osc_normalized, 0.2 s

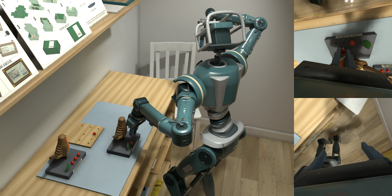R 287 -302 1188, 0 0 -100, 0 -100 0, 110. L 222 431 936, 25 2 -97, -8 100 0, 16. Base. Camera -721 1365 1979, 57 -63 -53, -73 -68 2

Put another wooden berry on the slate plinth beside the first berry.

[0.000, 0.000, 0.000, 0.000, 0.000, 0.000, -1.00, 0.001, 0.000, -0.103, 0.000, 0.000, 0.000, 0.88, 0.000, 0.000, 0.000]
